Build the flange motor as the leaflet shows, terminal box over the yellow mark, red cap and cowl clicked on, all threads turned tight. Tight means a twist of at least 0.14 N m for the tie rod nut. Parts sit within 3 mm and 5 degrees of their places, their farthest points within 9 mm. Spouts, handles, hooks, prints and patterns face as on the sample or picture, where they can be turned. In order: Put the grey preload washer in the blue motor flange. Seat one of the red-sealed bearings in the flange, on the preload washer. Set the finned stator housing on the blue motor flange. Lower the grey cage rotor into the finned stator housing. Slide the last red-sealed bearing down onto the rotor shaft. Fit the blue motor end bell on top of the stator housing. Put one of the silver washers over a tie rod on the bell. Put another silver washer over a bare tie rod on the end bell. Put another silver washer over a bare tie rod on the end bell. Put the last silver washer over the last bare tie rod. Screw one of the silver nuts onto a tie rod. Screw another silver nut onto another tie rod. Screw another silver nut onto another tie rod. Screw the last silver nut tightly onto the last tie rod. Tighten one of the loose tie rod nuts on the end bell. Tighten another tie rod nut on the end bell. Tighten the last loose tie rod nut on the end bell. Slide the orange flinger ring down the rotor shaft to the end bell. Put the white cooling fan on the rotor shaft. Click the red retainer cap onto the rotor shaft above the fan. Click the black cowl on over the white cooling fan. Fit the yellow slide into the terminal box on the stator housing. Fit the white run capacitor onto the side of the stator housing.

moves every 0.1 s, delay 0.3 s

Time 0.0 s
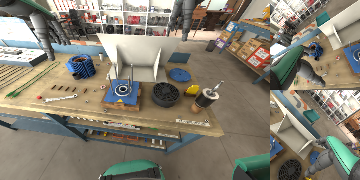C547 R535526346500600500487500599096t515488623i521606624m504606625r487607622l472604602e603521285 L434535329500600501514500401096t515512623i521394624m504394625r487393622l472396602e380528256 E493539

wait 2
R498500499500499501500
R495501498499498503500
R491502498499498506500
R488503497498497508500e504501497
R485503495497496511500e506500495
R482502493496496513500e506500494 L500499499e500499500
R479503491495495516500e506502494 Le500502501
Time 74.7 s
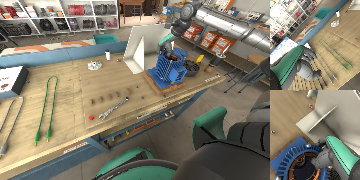C550 R544572369522594474445534576029t523528624i520574626m503571626r488561621l472564610e602528300 L390537269500600500525500403040t515481624i521426626m504425625r488425622l473423609e382530171 E475543

R499498498
R499498498496499498500
R499497497
hold
R499494498
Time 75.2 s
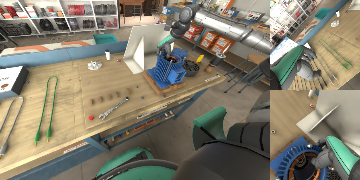C550 R544575369521594473444534575029t523528624i520574626m503571626r488561621l472564610e602529300 L390537269500600500525500403040t515481624i521426626m504425625r488425622l473423609e383530171 E475543

hold
hold
R500500497500500500500t499530489i500479495m501489497r500497499
R499498497t500499500i500499500m500499500r500499500
R499494497i500501500m500501500r500501500l500501500
R499490498t500498500i500501500m500502500r500502500l500502500
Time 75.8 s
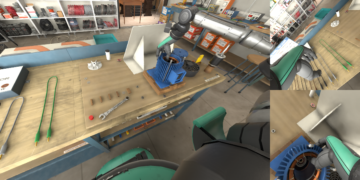C550 R543576369522594474443534575029t523528624i520574626m503571626r488561620l472564610e603529299 L390537269500600500525500403040t515481624i521426626m504425625r488425622l473423609e383530172 E475543

R500483498t500499500i500501500m500502500r500502500l500503500e496492503 Le500501500
R500476498t500498499i500502499m500502499r500502500l500504500
R500468500t497491500i501505499m501507499r501509500l500512500
R500465500t495487500i501510498m501511498r501518500l500514500
R500466500t494489501i501506499m501508499r500517500l501512499
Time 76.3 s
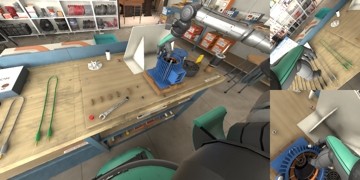C550 R543571369521594474443534575035t523525624i519577627m503574627r487564621l472566610e603528300 L390538269500600500525500403040t515481624i521426626m504425625r488425622l473423609e383530172 E475543

R500471501i501500500m500502500r499509500l501507499
R500479501t497498500i500496500m500498500
R500487500l500502500
R500494500i500498500
hold
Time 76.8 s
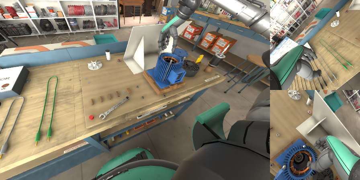C550 R543555369522594474443534575057t517512625i521585625m504584625r488582621l473582609e600523302 L390537269500600500525500403040t515481624i521426626m504425625r488425622l473423609e383530172 E475543

hold
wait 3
R501500501
R501500503
hold
hold
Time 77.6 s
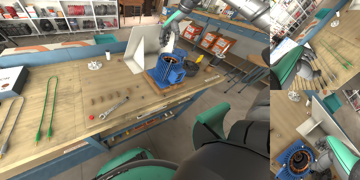C550 R543551369522594473443534575054t515512624i521581625m504582625r487582621l473584609e599522303 L390537269500600500525500403040t515481624i521426626m504425625r488425622l473423609e383530172 E475543

hold
Ri500501500m500499500
Rt500496501i499506501m500491497r500496499l500499500
Rt499488501i497514501m501477485r500482492l502487500
Rt500481500i496520499m502465463r502462472l505465489
Rt500481498i495517497m502473457r503465455l506459468
Rm501488469r502480457l504472455
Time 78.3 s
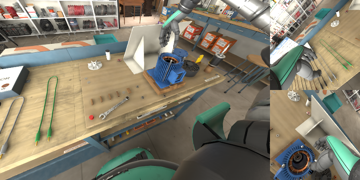C550 R543552370522594473443534575055t515511624i521583626m504579624r487581621l473584609e599522303 L390537269500600500525500403040t515481624i521426626m504425625r488425622l473423609e383530172 E475543

Rr501496475l501491465
Ri500501500m500500495l500499486
Rr500500498l501500498
Rt500501500i500495501r500500499l501501497
R500496500t500506502i500488502
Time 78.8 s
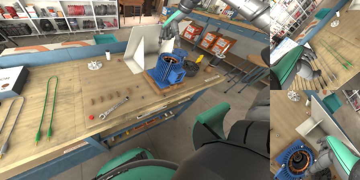C550 R543552370522594473443534575071t515488623i515605624m506543576r490540569l479538565e599522303 L390537269500600500525500403040t515481624i521426626m504425625r488425622l473423609e383530172 E475543

R500492500t500511501i500489501
R502486500t500514500i500488495
R506482500500501500500t500511498i500488489
R514485502501504500500t500509493i501487483
R523492504502507500500t500511486i501489488e508498491
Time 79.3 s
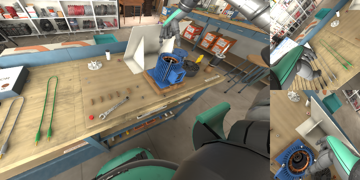C550 R543550370522594474443534575060t515494625i515595625m506544574r490540566l479539560e598522303 L390537269500600500525500403040t515481624i521426626m504425625r488425622l473423609e383530172 E475543

R534497506504510501500t501510485i502490494
R544499507505513501500t501510489i501490499
R550500508505515501500t501511495i500495500
R552500509505515501500t501510499i500495500
R552500509506515501500i500498499
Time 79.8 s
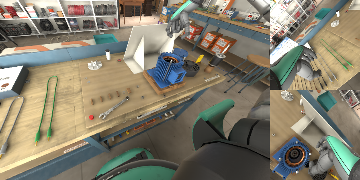C550 R552544372519595475450531581030t516514611i516574608m506544574r490540566l479539559e601521300 L390537269500600500525500403040t515481624i521426626m504425625r488425622l473423609e383530172 E475543

R552501509506515500500t500505498i502490496m500500498r500500498l500500499
R553501508505515500500t500496499i501497500m501500500r500500499l500499500
R553501508505515500500t500501500i500499501m500500501r500500501
R553501509506516501500r500500501l500500501
R552501509506516501500
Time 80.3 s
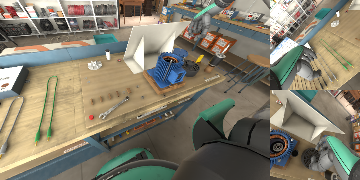C550 R582544377510598481477521595011t517527606i518563606m506543573r490540565l479539559e610528291 L390537269500600500525500403040t515481624i521426626m504425625r488425622l473423609e383530172 E475543

R552501509506515500500t501505498i501495498m500500499r500500499l500501500
R552500509506515500500t500499500i500501500m500501500r500501500
R552501509506515500500t500501500m500501500r500501500
R552501508506515500500t500500501i499503501m500500501r500500501
R548501508505515500500
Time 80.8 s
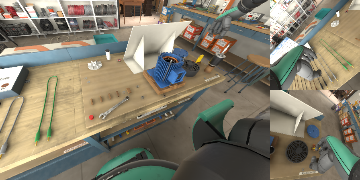C550 R606545382504599488501512599009t517529606i518563607m506543574r490540566l479539560e612531288 L390537269500600500525500403040t515481624i521426626m504425625r488425622l473423609e383530172 E475543

R544500508505514501500
R535501507504511500500
R526504505503508500500r500500499
R514507503
R505509501
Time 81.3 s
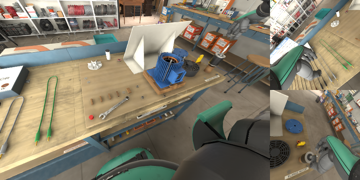C550 R632546386500600497528503596009t517530607i517565608m506544575r490540567l479540560e612530289 L390537269500600500525500403040t515481624i521426626m504425625r488425622l473423609e383530172 E475543

R501507500501501499500
hold
hold
R500505500
R500511500
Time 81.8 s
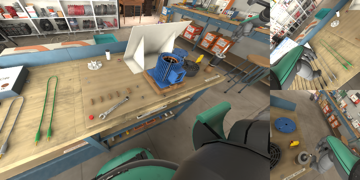C550 R640549388500600500535500594010t517529607i517565608m506544575r490540566l479540560e612530289 L390537269500600500525500403040t515481624i521426626m504425625r488425622l473423609e383530172 E475543

R500519500
R499522500
R500520500
R500514500
R500507500
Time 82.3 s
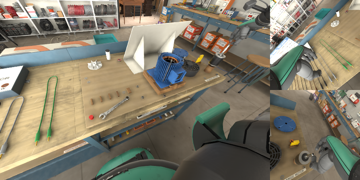C550 R640554388500600500535500594010t517529607i517565608m506544575r490540566l479540560e613532287 L390537269500600500525500403040t515481624i521426626m504425625r488425622l473423609e383530172 E475543

hold
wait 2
R499500501t500503500i500497500
Rt500505500i501495500
Ri501495500
Ri501495500
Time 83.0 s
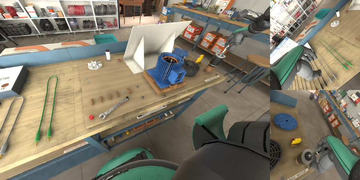C550 R640560388500600500535500594010t517529607i517565608m506544575r490540566l479540560e614533285 L390537269500600500525500403040t515481624i521426626m504425625r488425622l473423609e383530172 E475543

Rt500497500i500495500
Ri500495500
Ri500495500
Ri501495500
Rt501504498i501497498m500500499
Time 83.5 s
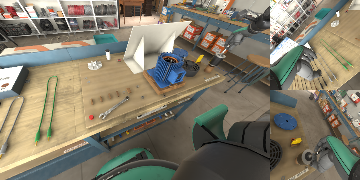C550 R640560388500600500535500594003t517532607i519558608m506544575r490540566l479540560e614533285 L390537269500600500525500403040t515481624i521426626m504425625r488425622l473423609e383530172 E475543

R500499499t501514493i502489492m500500497r500500498l500500498
Rt503523487i504482485r500500497
Rm500500497r500500497l501500497
Rt502523486i504478483m500500497r500500497
Rt503525483i505476479m500500497r500500497l501501498
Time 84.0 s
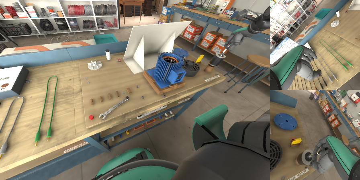C550 R640560388500600500535500594001t518533606i520554608m506544573r490540565l478540559e613533285 L390537269500600500525500403040t515481624i521426626m504425625r488425622l473423609e383530172 E475543

Rt503526481i506475477m500500497r500500497l500500498
Rt504528478i507473474m500500497r500500497l500500498
Rm500500497l500500498
Rt504528478i507472473m500500497r500501497l500501498
Rm500500497l500501498
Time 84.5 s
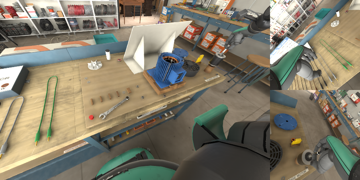C550 R640560388500600500535500594000t518535607i519554609m506544569r490540561l479540555e614533285 L390537269500600500525500403040t515481624i521426626m504425625r488425622l473423609e383530172 E475543

R501499500
Rm500501498r499501499l500501498
R501498500
hold
R500497500r500502499
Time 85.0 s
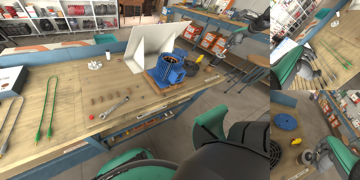C550 R640560388500600500535500594000t519535607i519555609m506544564r490541557l478541552e614533285 L390537269500600500525500403040t515481624i521426626m504425625r488425622l473423609e383530172 E475543

hold
R499496500
R499495500
hold
R499494500
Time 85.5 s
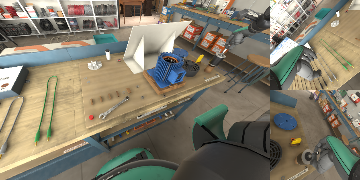C550 R640560388500600500535500594000t519535607i519555609m506545563r490543556l478542551e613533285 L390537269500600500525500403040t515481624i521426626m504425625r488425622l473423609e383530172 E475543

R499493499
R499490499
R499487499t502527478i508471471
R498482499t502530476i508469469
R498479498
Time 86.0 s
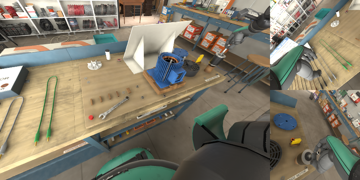C550 R640560388500600500535500594000t519536607i519555610m506545563r490543556l478542550e613533285 L390537269500600500525500403040t515481624i521426626m504425625r488425622l473423609e382530172 E475543

R498479498
R498482498t504529475i509468466
Rt503519486i504483486
R501500499t504525480i506478480m500500501r500500501l500500501
Rt504525481i506478481
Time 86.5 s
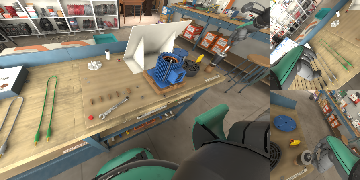C550 R639554388500600501535500594000t518541606i520550607m506545563r490543556l478542550e612532286 L390537269500600500525500403040t515481624i521426626m504425625r488425622l473423609e382530172 E475543

Rt504524481i506479481
Rt503522484i505480484
R500499499t503521484i505481484m500500501r500499501l501499501
Rt503520485i505482485
Rt502516487i504485488m500501498r500501498l500501498
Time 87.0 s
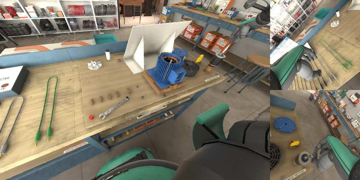C550 R640552388500600500535500594000t518541606i519550607m506545563r490543557l478542551e612531288 L390537269500600500525500403040t515481624i521426626m504425625r488425622l473423609e382530172 E475543

Rt502514488i504487489r500501498l500501498
Rt502512490i503490491m500500499r500500499l500500499
Rt500503495i501500496m500498503r500498503l500500502
R500498500t499491500i499512501m500500507r500498507l501498504
R500496500t499485503i498517503m500499507r500498509l501498507
R500494500t499487503i498514503m500500506l500499504
